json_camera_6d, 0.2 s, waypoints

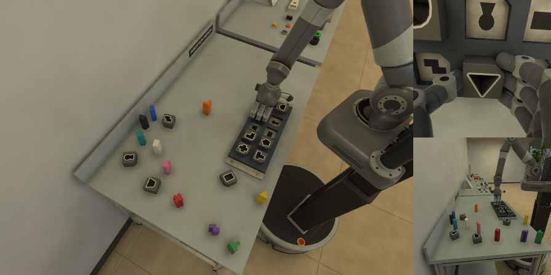R 270 -128 1118, -4 53 85, -46 74 -49, 48, tips 0 -35 175, 30 27 176, 0 36 178, -30 35 178. Base. Camera 927, 3 -52 -85
{"arm": {"position": [0.270, -0.128, 1.118], "rotation": [0.888, 0.408, -0.211, -0.457, 0.744, -0.487], "gripper": 0.048, "thumb": [0.000, -0.035, 0.175], "index": [0.030, 0.027, 0.176], "middle": [0.000, 0.036, 0.178], "ring": [-0.030, 0.035, 0.178]}, "base": [0.000, 0.000, 0.000]}

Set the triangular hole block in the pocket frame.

{"arm": {"position": [0.271, -0.128, 1.118], "rotation": [0.888, 0.408, -0.211, -0.458, 0.744, -0.486], "gripper": 0.035, "thumb": [0.000, -0.036, 0.175], "index": [0.030, 0.028, 0.176], "middle": [0.000, 0.037, 0.178], "ring": [-0.030, 0.036, 0.178]}, "base": [0.000, 0.000, 0.000]}
